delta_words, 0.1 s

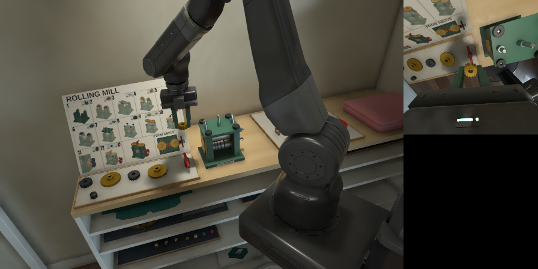R -103 445 741, -1 100 -1, 100 1 7, 29. Camera 629, -5 55 83, 100 9 0

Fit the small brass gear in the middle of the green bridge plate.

R right 56 up 15 away 24 ccw 5 close 29
